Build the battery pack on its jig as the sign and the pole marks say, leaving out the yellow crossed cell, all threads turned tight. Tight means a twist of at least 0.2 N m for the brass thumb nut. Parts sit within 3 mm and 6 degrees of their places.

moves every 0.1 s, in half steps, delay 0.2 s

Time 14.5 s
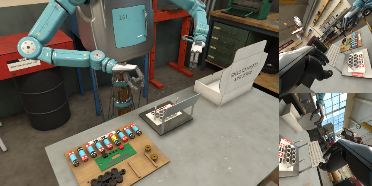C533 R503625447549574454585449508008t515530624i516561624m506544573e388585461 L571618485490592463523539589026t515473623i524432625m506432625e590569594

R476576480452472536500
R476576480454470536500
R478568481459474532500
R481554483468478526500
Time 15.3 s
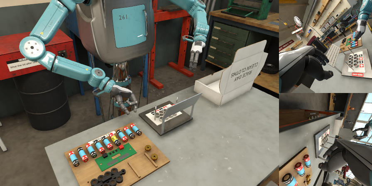C533 R495652439541558429583509555012t515528625i515565626m506544574e395582452 L571618485490592463523539589030t515476624i524431625m506431625e590569594

hold
R500500500500500500500
R498502501
R499518496
R500534492501498502500
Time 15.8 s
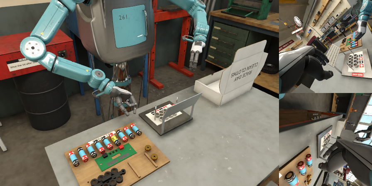C533 R494653438541557428582512556012t515528625i515565626m506544574e395582451 L571618485490592463523539589030t515476624i524431625m506431625e590569594

R499542490
R499544488500498500500
R502540491
R504534491
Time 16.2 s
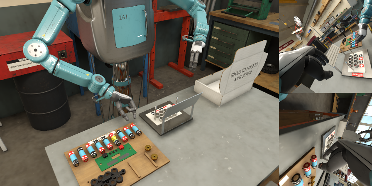C533 R494660437541557429581513557012t515528625i515565626m506544574e397585453 L571618485490592463523539589030t515476624i524431625m506431625e590569594

R508528490
R508524490
R504514493
R499506498t501500500
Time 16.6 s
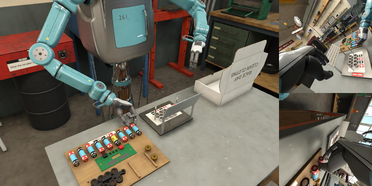C533 R495667435542557429581512557012t515528625i515565626m506544574e399591459 L571618485490592463523539589030t515476624i524431625m506431625e590569594

hold
Rt502498500
hold
hold
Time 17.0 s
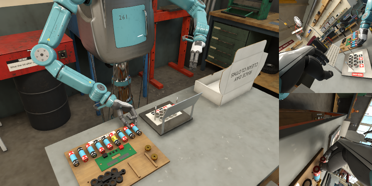C533 R495668434542557429581512557010t515529624i515565626m506544574e400592460 L571618485490592463523539589030t515476624i524431625m506431625e590569594

Rt500504500i500495500
hold
Ri500499499
Ri501494498
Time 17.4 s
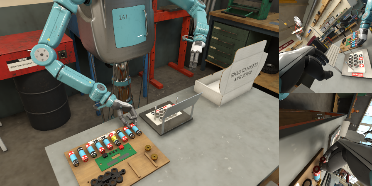C533 R495668434541557429581513557008t515530624i515564626m506544574e400592460 L571618485490592463523539589030t515476624i524431625m506431625e590569594

Rt501510497i502487496m500500498
Rt502517494i503480494m500500497
Rt502519493i503480493m500500497
R500498500m500500497
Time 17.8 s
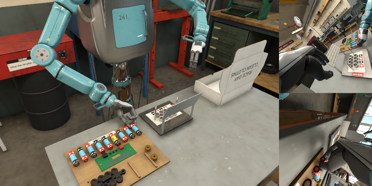C533 R495668434542557429581512557007t515531624i515563625m506544574e400592460 L571618485490592463523539589030t515476624i524431625m506431625e590569594

R500482500m500500497
R502464499502502499500m500500497
R509450502513510496500t502518494m500500497
R518440505527520493500
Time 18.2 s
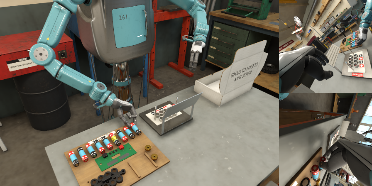C533 R495666434541557429581512557006t515532624i515562625m507544569e400591459 L571618485490592463523539589030t515476624i524431625m506431625e590569594

R534430511537530490500m500500497
R546426516544538488500
R553430519548540487500m500500497e528490474
R555436520548538487500
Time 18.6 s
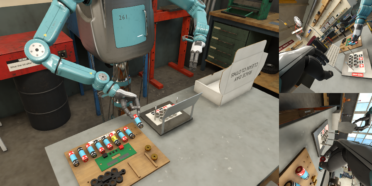C533 R500653436534569436590497543006t515532624i515562625m507544566e400584450 L571618485490592463523539589030t515476624i524431625m506431625e590569594

R558444521548538487500
R560450521548540487500
R560458521546540487500
R560466521546540485500
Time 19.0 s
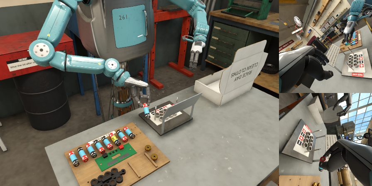C533 R512641441525586456597477511006t515532624i515562625m507544564e406584446 L571618485490592463523539589030t515476624i524431625m506431625e590569594

R559474519548540485500
R557482519548540487500
R557490519546538487500
R557498519546538485500e553534535
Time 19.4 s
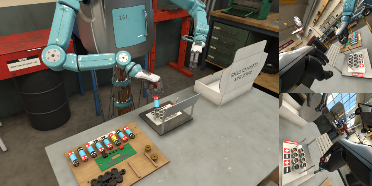C533 R525634446525595481591470472006t515532624i515562625m507544563e417591449 L571618485490592463523539589030t515476624i524431625m506431625e590569594

R555506518546540485500
R553514519548540487500
R549526520548540487500
R544534517546538487500
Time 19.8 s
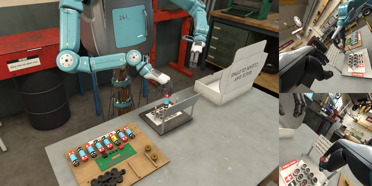C533 R537634451533594506575477438006t515532624i515562625m507544563e428598457 L571618485490592463523539589030t515476624i524431625m506431625e590569594

R535540513540534489500
R523542508532530489500
R512538505519518493500
R502532501508508498500
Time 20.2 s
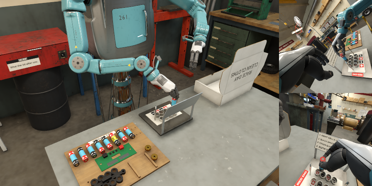C533 R546642455545586525555496416006t515532624i515562625m507544563e437604468 L571618485490592463523539589030t515476624i524431625m506431625e590569594

R500518500502502499500
hold
hold
hold
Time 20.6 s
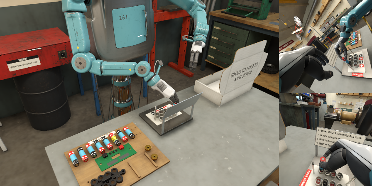C533 R547647455549583528549500413006t515532624i515562625m507544563e439606473 L571618485490592463523539589030t515476624i524431625m506431625e590569594

hold
R501502498
R504504499
R502504499
R500504500
R500510500
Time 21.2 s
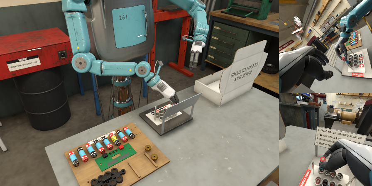C533 R548648455549583528549500413006t515532624i515562625m507544563e439606473 L571618485490592463523539589030t515476624i524431625m506431625e590569594

R500518500
R500522500
R500520500
hold
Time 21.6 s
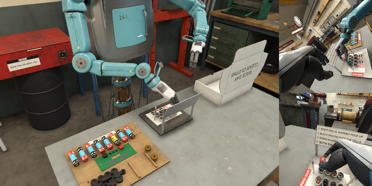C533 R548650455549583528550500413006t515532624i515562625m507544563e439606474 L571618485490592463523539589030t515476624i524431625m506431625e590569594

hold
hold
hold
R500502500t501514496i503485495m500501499
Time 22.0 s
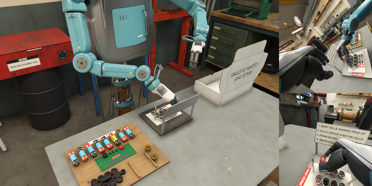C533 R548652455549583528550500413006t515532624i515562625m507544563e440606474 L571618485490592463523539589030t515476624i524431625m506431625e590569594

R500502500502502499500t500505499i501495499m500501500
Rt500499500i500501500m500499500
R500498500500500500500t500499500i499501500m500499501
R500484500498498501500t500498500i499502500e494496487
R496468499496494499500
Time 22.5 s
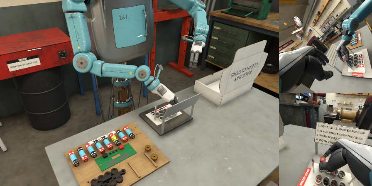C533 R548652455549582528549500413008t515530624i515564626m507544563e440607475 L571618485490592463523539589030t515476624i524431625m506431625e590569594

R476462490484484494500
R453468480471472491500t500499500i500501500m500500502
R424476467461460492500m500499505
R403482456458456497500m500500504
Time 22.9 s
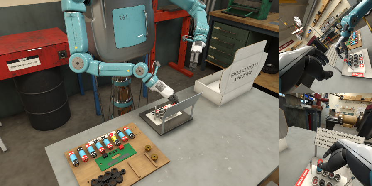C533 R544646454549584525556492417010t515529624i515565626m507544564e436606471 L571618485490592463523539589030t515476624i524431625m506431625e590569594

R391486449459456501500m499500507
R388492446460456505500
R385496445463458508500m500500505
R383500445468462511500
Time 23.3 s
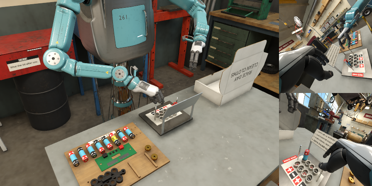C533 R523643444544589512578470445011t515528624i515566626m506543571e415596457 L571618485490592463523539589030t515476624i524431625m506431625e590569594

R383502445470466510500
R385504443471468508500
R385506445473470507500
R385508445472474506500
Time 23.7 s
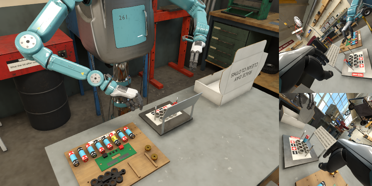C533 R498643432535594500591466476011t515528624i515566626m507543574e397576445 L571618485490592463523539589030t515476624i524431625m506431625e590569594

R385510445472476504500
R383514445469476502500
R385516445467476501500
R385520445462478498500
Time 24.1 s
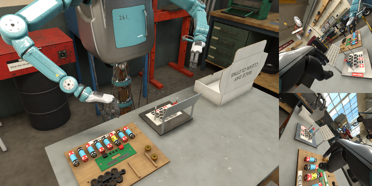C533 R473645420533593487594467501011t515528624i515566626m507543574e387560442 L571618485490592463523539589030t515476624i524431625m506431625e590569594

R387524444455478496500
R389528443449478495500
R402534446445476495500
R416538451443476495500
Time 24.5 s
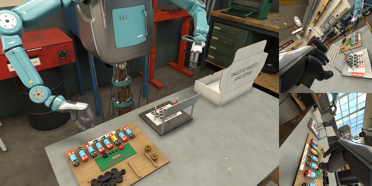C533 R448649407539586466591470527011t515528624i515566626m507543574e381557446 L571618485490592463523539589030t515476624i524431625m506431625e590569594

R439540461443480497500
R462540469448484498500
R483536478465488499500
R498530486482494501500
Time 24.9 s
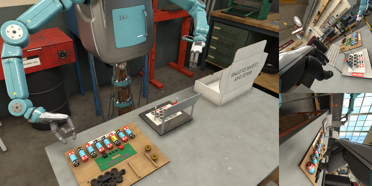C533 R433656397549565441584483551011t515528624i515566626m507543574e383567449 L571618485490592463523539589030t515476624i524431625m506431625e590569594

R504518491
hold
hold
hold
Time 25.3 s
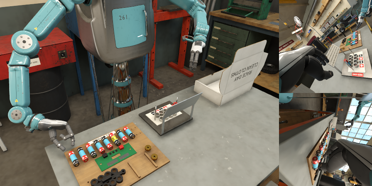C533 R432661394552557436582490557011t515528624i515566626m507543574e390576450 L571618485490592463523539589030t515476624i524431625m506431625e590569594

hold
hold
R498500499
hold
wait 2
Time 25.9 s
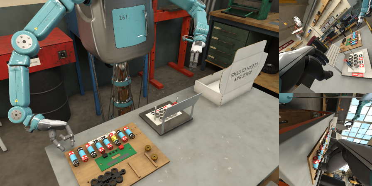C533 R432661394551557436582490557011t515528624i515566626m507543574e390576450 L571618485490592463523539589030t515476624i524431625m506431625e590569594

R505510496500498500500
R510522491
R511528489498498501500
R509526489
R506520492
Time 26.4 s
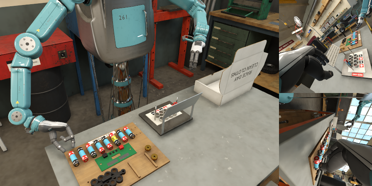C533 R433663393552557436581490557011t515528624i515566626m507543574e394580450 L571618485490592463523539589030t515476624i524431625m506431625e590569594

R505514496e573538503
Re554526502
hold
hold
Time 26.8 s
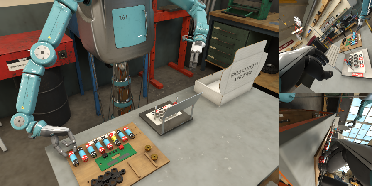C533 R434667392552557436581491558011t515528624i515566626m507543574e407588450 L571618485490592463523539589030t515476624i524431625m506431625e590569594

hold
R498494499e449476497
R500482500e416454496
R497476503502500499500e425454498
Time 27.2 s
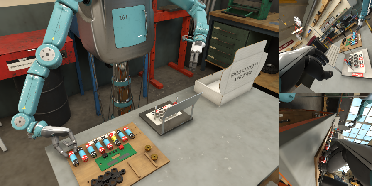C533 R434667392552557436581491558011t515528624i515566626m507543574e410590450 L571618485490592463523539589030t515476624i524431625m506431625e590569594

R494474508e442460499
R491474513502500499500
R492482510
hold
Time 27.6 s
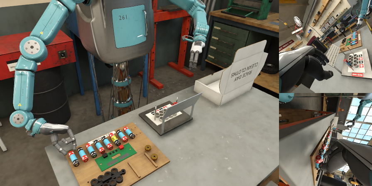C533 R434663392552557436581490557011t515528624i515566626m507543574e395581450 L570618485490592463523539589030t515476624i524431625m506431625e590569594

R498498501
R500500500
R500500500
L500498500
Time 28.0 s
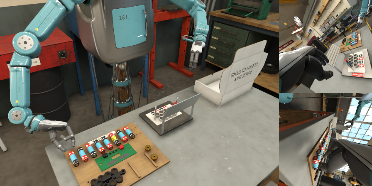C533 R433661393552557437581490557011t515528624i515566626m507543574e391577450 L571618485490592463523539589030t515476624i524431625m506431625e590569594

R500498500e487496499 Le501506502
Re479494498 Le503512503
Re474494497 Le505516503
Re474494495 Le507518504
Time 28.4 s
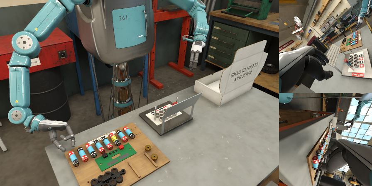C533 R433661394552557437581490557011t515528624i515566626m507543574e390577450 L571618485490592463523539589030t515476624i524431625m506431625e590570594

Re472496495 L500498500e507522504
Re474496495 Le507524504
Re478496494 Le507524502
Re480496495 Le509524502
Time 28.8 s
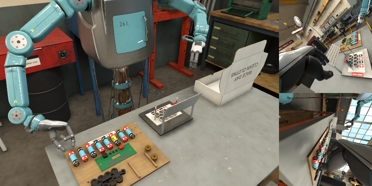C533 R433661394552558437581490557011t515528624i515566626m507543574e385576449 L571618485490592463523539589030t515476624i524431625m506431625e592574595

Re482498495 Le509524502
Re486498495 Le508522500
Re488498495 L500500500e506520500
R500500500e493500496 Le506516500
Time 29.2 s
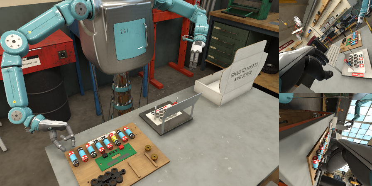C533 R433661393552557437581490557011t515528624i515566626m507543574e380576448 L571618485491592463523539589030t515476624i524431625m506431625e593579595

Re495500497 L500502500e504514501
R500502500 Le502510499
hold
hold
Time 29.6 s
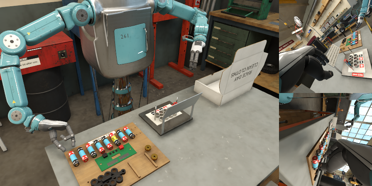C533 R433661393552557437581490557011t515528624i515566626m507543574e378575447 L571618485490592463523539589030t515476624i524431625m506431625e595583595

hold
hold
R503512497
R505524495
R507528494498502501500
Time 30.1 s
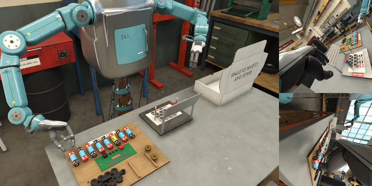C533 R433661393552557437581490557011t515528624i515566626m507543574e378576447 L571618485490592463523539589030t515476624i524431625m506431625e595583595

R506524492
R506522492
R506520492
hold
